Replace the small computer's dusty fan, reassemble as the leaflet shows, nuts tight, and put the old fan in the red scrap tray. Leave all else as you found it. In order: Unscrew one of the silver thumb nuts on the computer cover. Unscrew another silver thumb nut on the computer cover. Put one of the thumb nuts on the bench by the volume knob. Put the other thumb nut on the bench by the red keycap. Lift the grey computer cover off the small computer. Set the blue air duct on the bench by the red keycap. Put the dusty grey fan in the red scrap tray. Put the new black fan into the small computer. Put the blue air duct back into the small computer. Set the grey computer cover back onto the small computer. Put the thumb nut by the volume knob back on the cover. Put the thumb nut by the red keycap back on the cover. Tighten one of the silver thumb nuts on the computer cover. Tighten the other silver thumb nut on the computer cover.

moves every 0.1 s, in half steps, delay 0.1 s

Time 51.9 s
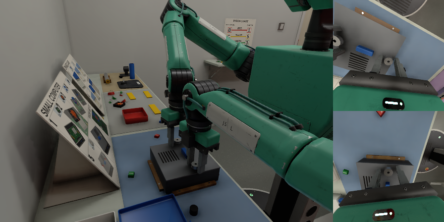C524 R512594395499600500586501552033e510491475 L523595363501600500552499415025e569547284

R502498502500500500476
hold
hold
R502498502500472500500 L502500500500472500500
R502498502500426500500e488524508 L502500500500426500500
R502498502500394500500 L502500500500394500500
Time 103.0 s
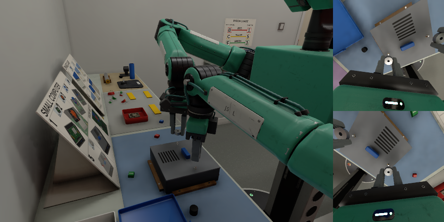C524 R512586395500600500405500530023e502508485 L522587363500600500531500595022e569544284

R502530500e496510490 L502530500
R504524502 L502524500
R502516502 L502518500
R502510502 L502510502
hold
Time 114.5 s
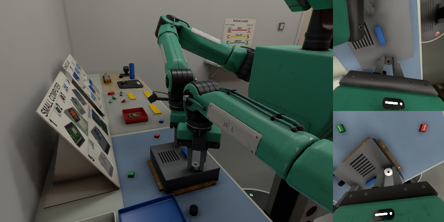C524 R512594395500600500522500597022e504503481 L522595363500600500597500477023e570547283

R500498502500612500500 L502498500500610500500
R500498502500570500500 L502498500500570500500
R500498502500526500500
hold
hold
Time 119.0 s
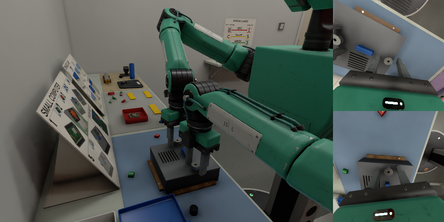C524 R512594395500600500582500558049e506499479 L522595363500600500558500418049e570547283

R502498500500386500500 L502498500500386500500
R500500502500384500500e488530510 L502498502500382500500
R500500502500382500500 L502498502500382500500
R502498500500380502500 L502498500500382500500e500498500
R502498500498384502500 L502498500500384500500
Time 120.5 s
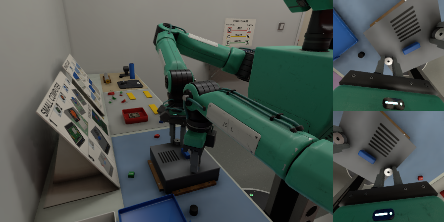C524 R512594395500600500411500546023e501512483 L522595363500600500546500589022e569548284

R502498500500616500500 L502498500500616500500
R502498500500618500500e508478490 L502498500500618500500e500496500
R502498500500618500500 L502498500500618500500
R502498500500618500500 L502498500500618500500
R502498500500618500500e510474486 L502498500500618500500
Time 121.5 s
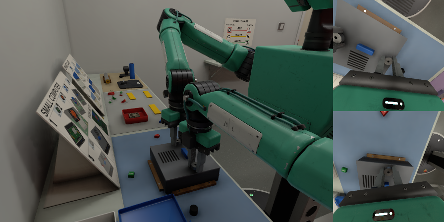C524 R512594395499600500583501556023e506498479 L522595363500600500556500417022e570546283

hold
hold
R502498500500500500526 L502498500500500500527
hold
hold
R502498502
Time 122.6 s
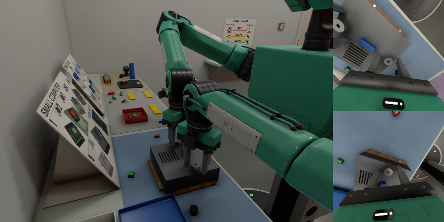C524 R511594395500600500548500588049e504503480 L523595363500600500588500452049e570547283

R502500500500382502500 L502498502500382502500e498500502
R502498502500382500500 L502498502500382502500
R502498502500382500500e490526508 L500498500500382500500
R502498500498382500500 L502498500502382500500
R502500500500382500500 L502498502500382500500
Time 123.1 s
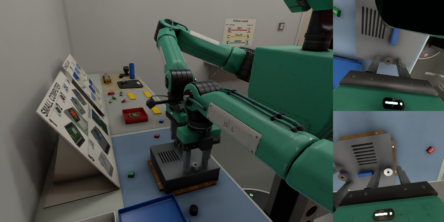C524 R511594395500600500452500588049e502509482 L522595363500600500588500548049e570547283

R502500502500390502460e494520504 L502498502500390500460e498502502
R500498502500434500460 L500498500500432500460
R502498500500478500460 L502498500500476500460
R502498500500496500476
R502498500498508500500 L502498500500510500500
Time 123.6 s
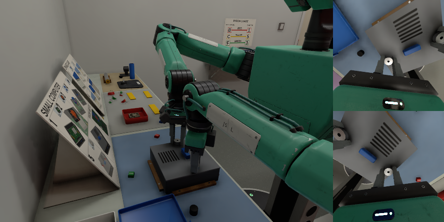C524 R511594395500600500405500532024e501513483 L522595363500600500531500595023e569548284

R502498500500550500500 L502498500500550500500
R502498500500594500500e504486494 L502498500500594500500
R502498500500614500500 L502498500500614500500
R502498500500618500500e508478490 L502498500500616500500e502496502
R502498500500618500500 L502498500500618500500
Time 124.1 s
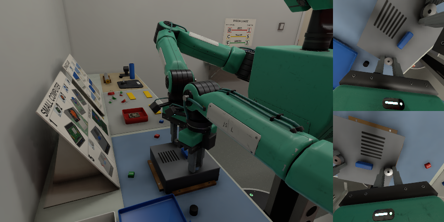C524 R512594395500600500438500579023e502510483 L522595363500600500579500562023e569548284

R500498500500618500500e508476490 L502498500500618500500
R500498500500616498500 L502498500500616500500
R500498500500618498500 L502498500500618500500e500496500
R500498500500618500500 L502498500500618500500
R500498502500610500500e512472486 L502498500498610500500
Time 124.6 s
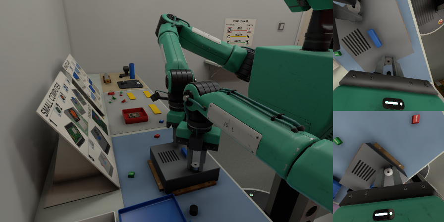C524 R512594395500600500553500585023e505501480 L522595363500600500585501447023e570547283

R500498502500568500500 L502498500498568500500
R502498502500524500500 L502498500498526500500
R502498502500504500500
hold
R502498502500500500526 L502498500498498500526
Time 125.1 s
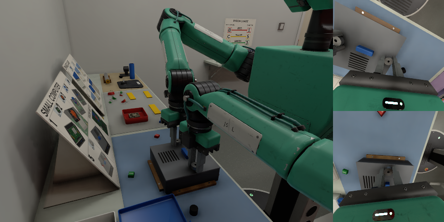C524 R512594395500600500583500556023e506499478 L523595363500600500556501417023e570547283

hold
hold
hold
R502498500500492500500 L502500500500492500500
R502498500500450500500 L502498500500452500500
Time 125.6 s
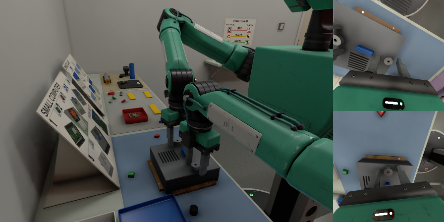C524 R512594395500600500583500556049e506499479 L523595363500600500556500417049e570547283

R502498500500406500500 L502498500500406500500e500502500
R500500502500386500500 L502498502500386500500
R500500502500384500500 L502500502500384500500
R502500500498382502500e490528508 L502500502500382500500e498502498
R502498500498382502500 L500498500500382502500
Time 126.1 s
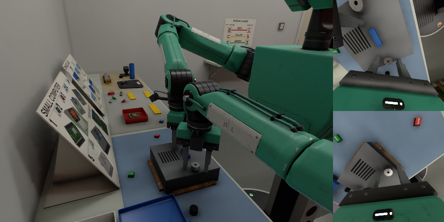C524 R511594395500600500506500600049e503506481 L523596363500600500600500494049e570547283

R502498502500382500500 L502496500500382502500
R502498502500382500500 L502498502500382500500e498502502
R502498500500382500500 L500498500500382500500
R502500500500390502460e494520504 L502498500500390500460
R502500500500432500460 L502498500502432500460
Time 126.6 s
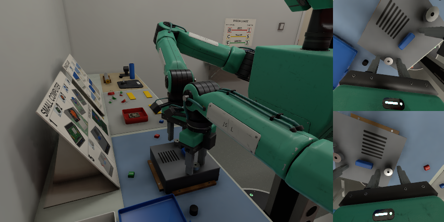C524 R511594395500600500419500559049e501512483 L522595363500600499559500581049e569548284

R502498500500476500465 L502498502500476500467
hold
R502498500498508500500 L502498500500508500500
R502498500500550500500 L502498500500550500500
R502498500500594500500e504482492 L502498500500594500500e498496498
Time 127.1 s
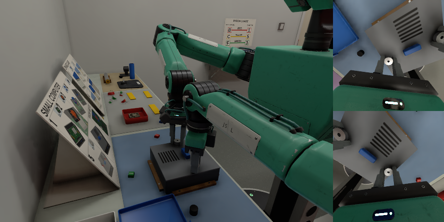C524 R511594395500600500406500533023e501513484 L523595363500600500533500594023e569548284

R502498500500614500500 L502498502500614500500
R502498500500618500500 L502498502500618500500
R502498500500618500500e508476490 L502498502500618500500
R502498500500618498500 L502498502500618500500e500496500
R502496500500618498500 L502498502500618500500
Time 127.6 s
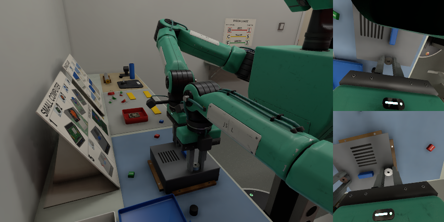C524 R512594395499600500478500598023e502507482 L522595363500600500598500522023e570548283

R500496500500618500500 L502498502500618500500
R500496500500618500500 L502498502500618498500
R502496502500610500500e514472488 L502498502500612498500e498496500
R502496502500568500500 L504498502500568500500
R502496502500526500500 L504498500500524500500
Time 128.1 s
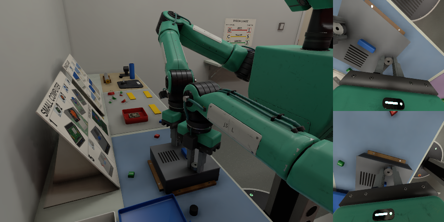C524 R512594395500600500576500565023e505500479 L522596363500600500565500424023e570547283

hold
hold
R502496502500500500526 L504498502500500500526
hold
hold
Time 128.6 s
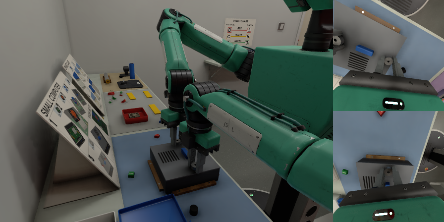C524 R512594395500600500583500555027e506499479 L522596363500600500556501417030e570547283

hold
R500500500500490500500 L500498498500490500500
R500500500500450500500 L500498500500450500500
R502498500500406500500 L502498500500406500500
R502498502500386502500 L502500502500386500500
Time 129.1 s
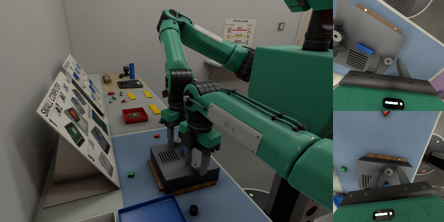C524 R511594395500600500573500568049e505500479 L523595363500600500568501427049e570547283

R502500502498384502500e490524508 L502498502500384500500e496498502
R502500500500382500500 L502498500500382500500
R502498500500380500500 L502498500500382500500
R502500502500382500500 L502500500500382500500
R502498502500382500500e492524506 L500498502500382500500e498500502
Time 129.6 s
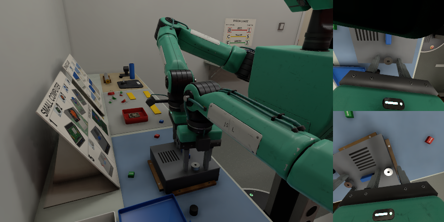C524 R512594395500600500473500596049e502508482 L523595363500600500596500527049e570548283

R502498500498384502500 L502498502500384500500
R502498500498392502460 L502496500500390500460
R502500500500432500460 L502498500500432500460
R502500500500474500461 L502498500500476500465
R502498500500496500500
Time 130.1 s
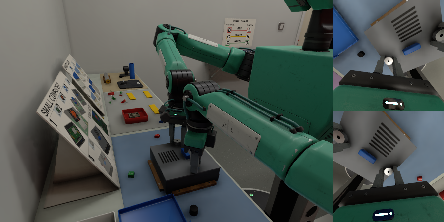C524 R511594395500600500405500532022e500513484 L523595363500600500532500595023e569548284

R502498500500510500500 L502500500500508500500
R502498500500550500500e502490496 L502500500500550500500
R502498500500594500500 L502500500500594500500
R502498500500614500500e506478492 L502500500500614500500e500496500
R502498500500618500500 L502500502500618500500
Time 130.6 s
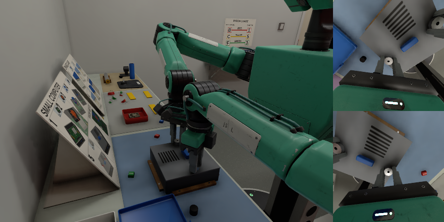C524 R512594395499600500422500563022e501511483 L523595363500600500563500578023e570548283

R502498500500618498500e508478490 L502500502500618500500
R500498500500618498500 L502500502500618500500
R500498500500618498500 L502500502500618500500e500496500
R500498500500618500500 L502500502500618500500
R500498502500618500500 L502500500500618498500
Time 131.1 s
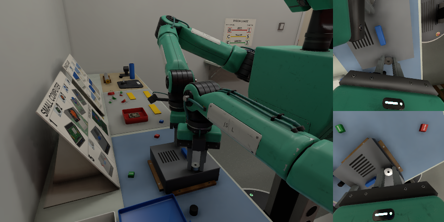C524 R512594395499600500533500594022e504503480 L522595363500600500595500467023e570547283

R500498502500610498500e510476490 L502500500500610498500
R502498502500568498500 L502500500500568500500
R502498502500526500500
hold
L504500500498500500500
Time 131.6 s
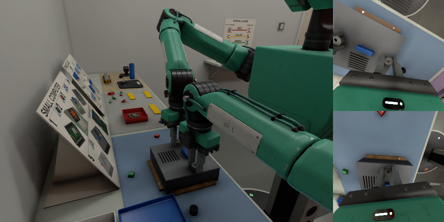C524 R512594395499600500583500556022e506499478 L522595363500600500556501417023e570547283

hold
R502498502500500500527 L502500500500500500526
hold
L502498502
hold
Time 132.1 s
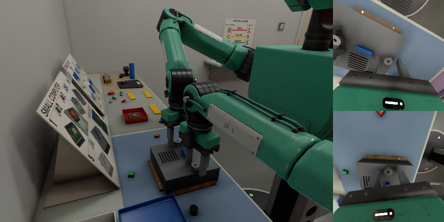C524 R512594395500600500583500555049e506499478 L522596363500600501556501417049e570547283

R502498500500490500500 L502498500498492500500
R502498500500450500500 L502498500500450500500
R500500502500406500500 L502498500500406500500e498496502
R500500502498386500500 L502498500500386500500
R502498500498384500500e488530510 L500498502500384500500
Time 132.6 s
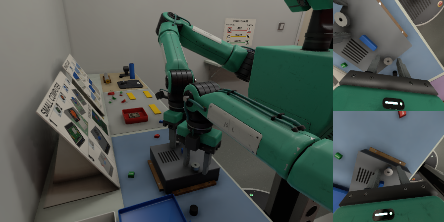C524 R511594395500600500548500587049e504502480 L523596363500600500588500452049e570547283

R502498500500382502500 L502498502500382500500
R502500500500382502500 L502498500500382500500
R502500502500382500500e492526506 L502500500500382500500
R502500502500382500500 L502498502500382500500
R502498500500382500500 L502498502500382500500e498500502
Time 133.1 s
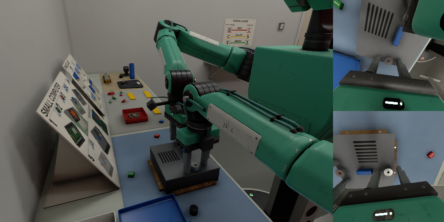C524 R511594395500600500443500582049e502509482 L523596363500600500582500558049e570548283

R502498500500392500460 L502498500500392500460
R502498500498432500460 L502498500500430502460
R502498502498476500460 L502498500500476502460
R502498502500496500476 L502498502500496500476
R502498502500508500500 L502498502500508500500
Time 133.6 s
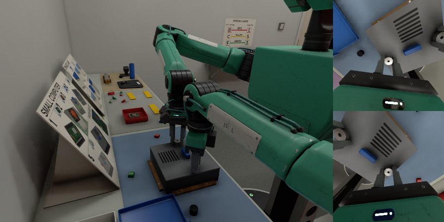C524 R511594395500600500405500531023e500514484 L523596363500600500531500595023e570548283

R502498502500550500500e502490496 L502498500500550500500
R502498502500594500500 L502498500500594500500
R502498500500616500500e506478490 L502498500500616500500
R502498502500620500500 L502498502500618500500
R502498502500618500500 L502498502500618498500
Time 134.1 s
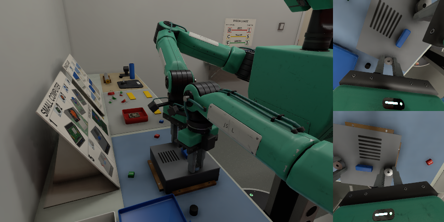C524 R511594395500600500457500591023e502509483 L522596363500600500590500543023e570548283

R502498502500618498500e508476488 L502498502500618498500e498494502
R502498502500618498500 L502498502500618500500
R502498500500618500500 L502498502500618500500
R502498500502618500500 L502498502500618500500
R502498500500608498500e512472484 L502498502500608500500e498496500
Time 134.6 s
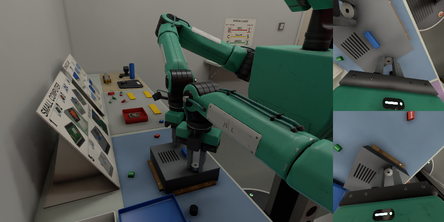C524 R511594395499600500563501578023e504502480 L522596363500600500578500438023e570547283

R502498502500568498500 L504498502500568500500
L504498502500524500500
hold
hold
R502498502502500500526 L504498502500500500526
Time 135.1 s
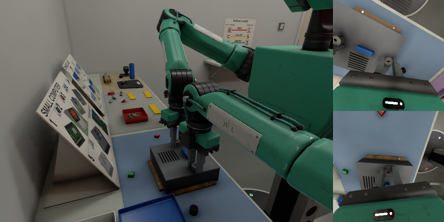C524 R511595395500600499583501556023e506499479 L522596363500600500556500417023e570547283

hold
hold
R502498500
R502498500500492500500 L500500500500490500500
R502498500500452500500 L500498500500450500500
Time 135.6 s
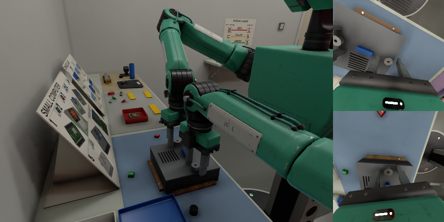C524 R512594395500600500582500558049e506499478 L523596363500600500558500419049e570547283

R502498500500406500500 L502498500500406500500
R502500500498386500500 L502498500500386500500
R500500502498384500500 L502498500500384500500e500500500
R502500502500382500500 L502498502500382500500
R502498500500380502500 L502498502500380500500
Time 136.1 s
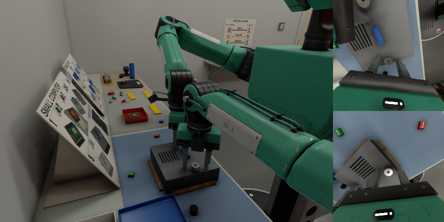C524 R511594395500600500506500600049e503506481 L522595363500600500600500494049e570547283

R502498500500382502500e492526504 L502500500500382500500
R502498502500384500500 L502498500500384500500e500502500
R502498502500384500500 L502498500500384500500
R502500500498390500460e494522506 L502498502500390500460
R502500500500432500460 L500498502500432500460
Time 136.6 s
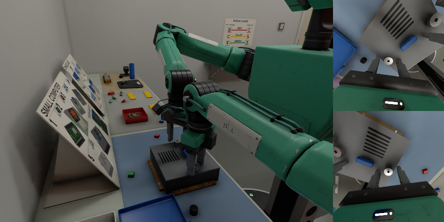C524 R512594395500600500414500550049e501512483 L523596363500600500550500587049e570548283

R502498500500476500460 L502498500500476500461
R502496500500496500476 L502498500
R502498500500508500500 L502498500500508500500
R502498500500550500500 L502498500500550500500e498494502
R502498500500594500500 L502498500500594500500
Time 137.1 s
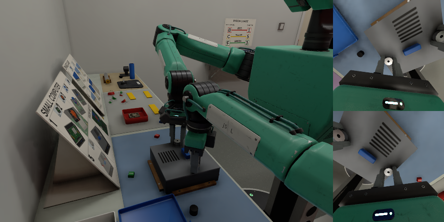C524 R511595395500600500408500539023e500513484 L522596363500600500538500592022e570549284

R502498500500614500500e506480492 L502498500500612500500
R502498500500616500500 L502498500500616500500
R502498500500618500500 L502498500500620500500e500496500
R502496500500618500500 L502498500500620500500
R500496500500618500500e508476490 L502498500500618500500
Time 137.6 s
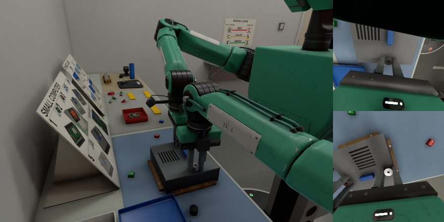C524 R512595395500600500489500599023e502508482 L522596363500600500599500510022e570548283

R500496500500618500500 L502498500500616500500
R500496500500618500500 L502498500500616500500
R500496502500610500500e510474488 L502498500500610500500e500494500
R502496502500568500500 L502498500500568500500
L502498500500526500500
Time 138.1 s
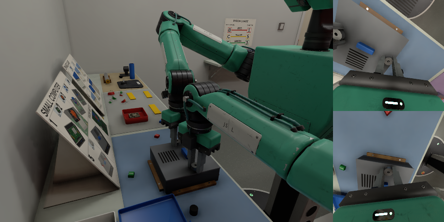C524 R512595395499600500580501560023e505501479 L522596363500600500560500420022e570547283

hold
hold
R502496502500500500526 L502498500500498500527
hold
hold
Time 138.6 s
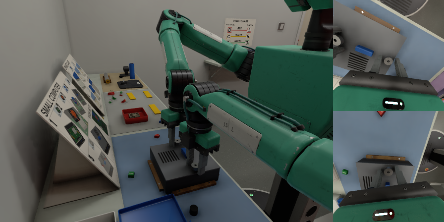C524 R512594395499600500583501556049e505500479 L523596363500600500556500417049e570547283

hold
R502500500500492500500 L502498500500494500500
R502500500500458500500 L502498502500464500500
R502498500500420500500 L502498502500432500500
R500498502500404500500 L502498502500418500500
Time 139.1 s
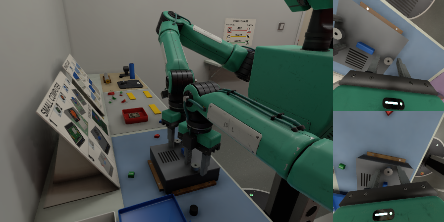C524 R512595395500600500569500573049e505501479 L523596363500600500571500429049e570547283

R500498502500402500500e492524506 L502498500500416500500
R502498500500400500500 L502500500500416500500e500500500
R504500500500400500500 L502498500500414500500
R502500502500400500500 L502498500500414500500
R500498502498400502500 L502500502500416500500
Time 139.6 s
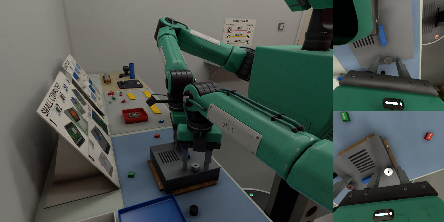C524 R512595395500600500482500598049e502507481 L523596363500600500600500502049e570547283

R500498500498400502500e494522506 L500498502500416500500
R502498500500408500460 L502496502500422500460e498500502
R504500500500442500460 L502498500500450500460
R502498500500480500462 L502498500500482500460
R502498502500496500500
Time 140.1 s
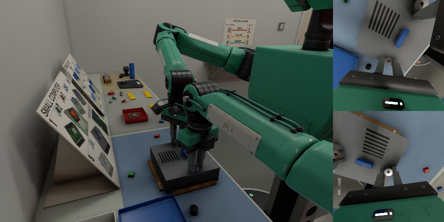C524 R511594395500600500421500562022e501512483 L522596363500600500580500559022e570548283

R502498502500506500500 L502498500500508500500
R502498502500542500500 L502498500500540500500
R502498502500580500500e504486496 L502500500500576500500
R502498502500596500500 L502500500500592500500
R502498500500598500500 L502498500500596500500e500496500
